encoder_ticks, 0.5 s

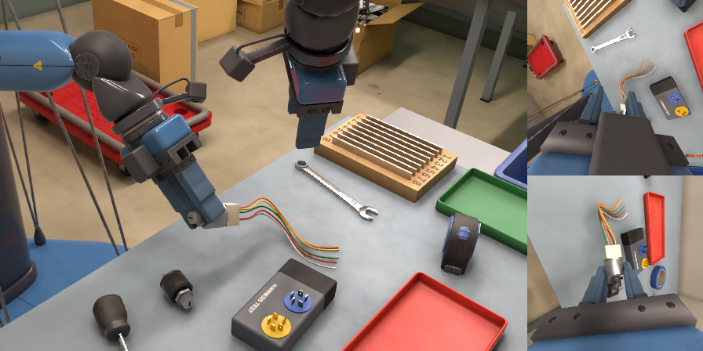R joints -20 -8 106 -17 -57 122, 519 -111 858, 69 0 -73, 72 -13 68, 31. L joints -29 56 36 -14 -110 66, 601 -20 977, -17 35 -92, 61 -70 -38, 42. Torso joints 716. Camera 854 -620 1353, -37 73 -58, 87 49 7
1818,1955,3250,1858,1397,3436,31,1716,2687,2456,1893,791,2802,42,716

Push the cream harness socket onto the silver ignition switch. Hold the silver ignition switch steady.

1944,2045,3189,2134,1250,3319,0,1715,2687,2456,1893,791,2802,42,716
